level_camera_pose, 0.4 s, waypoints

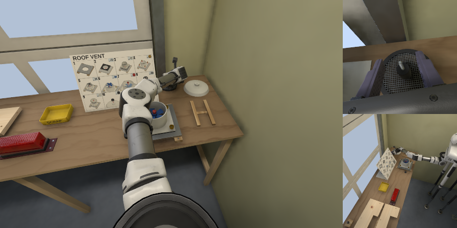R -19 531 822, -28 58 77, 94 0 34, 50. Base. Camera 606, 0 73 68, 100 0 0
R495633455472558577594500534050 B500500500

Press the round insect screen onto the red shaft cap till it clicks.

R494644457472558577594500533050
